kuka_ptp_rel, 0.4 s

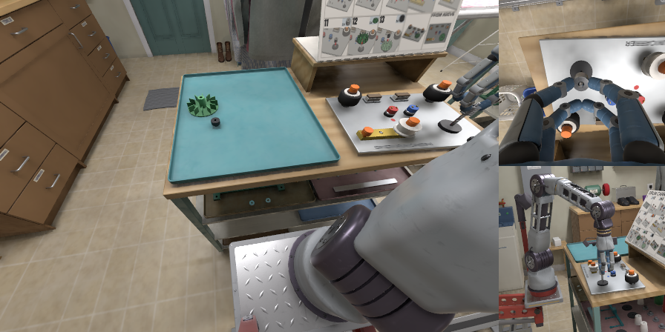R joints 56 12 101 0 67 -142, 594 -405 80, 0 0 -100, 7 100 0, 17, tips 19 -17 147, 18 16 146, -18 6 143, -18 -7 143. Torso joints 156. Base. Camera 318 179 317, 57 -9 -81, -16 -99 0

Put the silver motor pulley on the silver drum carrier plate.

PTP_REL {A1 0.03, A2 1.45, A3 3.15, A4 0.01, A5 -4.61, A6 -0.05}
GRIP(2.7)
SET_index({index_x 0.0, index_y 1.0, index_z 0.1})
